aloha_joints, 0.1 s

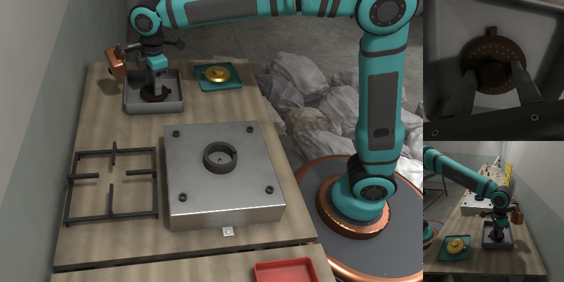R joints 8 15 92 0 73 -43, 790 -103 38, 0 1 -100, -57 82 0, 45. Camera 616 717 666, -1 -70 -72, -100 -5 7
[0.142, 0.257, 1.611, 0.007, 1.267, -0.756, 0.41]

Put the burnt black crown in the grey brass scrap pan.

[0.140, 0.257, 1.613, 0.004, 1.264, -0.754, 0.56]
